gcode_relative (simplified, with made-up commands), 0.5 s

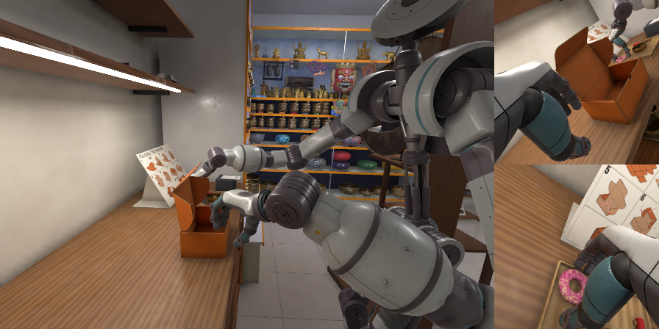R 809 -329 874, -1 0 -100, 99 -15 -1, 79, tips 21 9 153, 30 108 155, 6 108 154. L 576 233 1010, 31 -29 -91, -66 62 -42, 50, tips 21 -23 153, 30 -93 155, 6 -93 154. Base. Camera 528 796 1316, 1 -98 -22, -100 -2 3

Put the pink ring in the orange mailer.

T1 G91 G1 X-13.0 Y1.5 Z-11.0 A0.0 B0.0 C0.0 S67.7
T2 G91 G1 X0.0 Y0.0 Z0.0 A0.0 B0.0 C0.0 S49.6
